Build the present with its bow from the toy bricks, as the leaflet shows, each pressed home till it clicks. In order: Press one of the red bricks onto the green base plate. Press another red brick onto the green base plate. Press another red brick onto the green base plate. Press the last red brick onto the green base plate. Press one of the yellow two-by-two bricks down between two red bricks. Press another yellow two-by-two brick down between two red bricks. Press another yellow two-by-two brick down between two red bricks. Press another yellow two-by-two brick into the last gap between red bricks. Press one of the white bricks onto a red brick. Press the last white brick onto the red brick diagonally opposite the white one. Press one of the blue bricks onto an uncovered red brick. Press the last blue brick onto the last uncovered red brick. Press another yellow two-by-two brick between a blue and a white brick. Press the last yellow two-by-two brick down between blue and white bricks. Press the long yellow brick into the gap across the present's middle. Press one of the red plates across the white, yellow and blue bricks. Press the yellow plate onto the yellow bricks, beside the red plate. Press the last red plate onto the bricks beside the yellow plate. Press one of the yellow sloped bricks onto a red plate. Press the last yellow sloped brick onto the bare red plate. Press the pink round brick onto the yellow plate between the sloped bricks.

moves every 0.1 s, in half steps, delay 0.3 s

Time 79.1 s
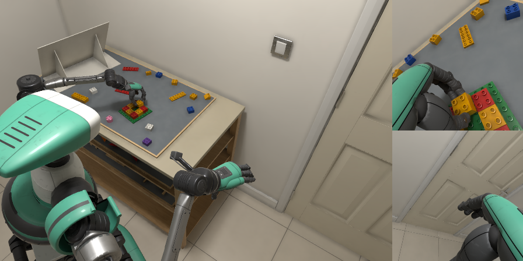C546 R530682372522596516578472556096t515488623i521606624m504606625r487607622l472604602e474690285 L431750539510599492432500427026t515474624i523433626m506433625r490458556l478459551e329695496

L504504496510500510500
Lt504474491r500499499
hold
hold
L500504500502500502500
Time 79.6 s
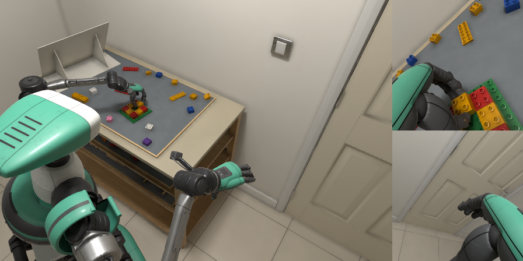C546 R530682372522596516578472556096t515488623i521606624m504606625r487607622l472604602e474690285 L431752539504600498432501427026t515474624i523433626m506433625r490458556l478459551e330697497

L502510500502500504500
L500512500502500504500
L500510500
L500510500
L500510500
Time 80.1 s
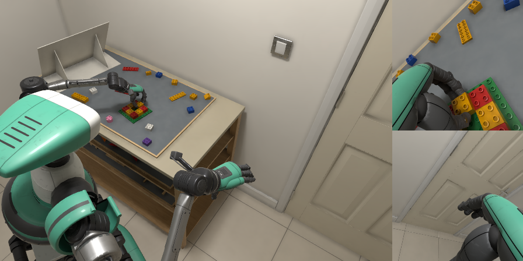C546 R530682372522596516578472556096t515488623i521606624m504606625r487607622l472604602e474690285 L431753539502600499432501427026t516474624i523433626m506433625r490457556l478458551e331699497

L498512500
L500514500
L498518500t503474491m499511496
L498520500
L498518500
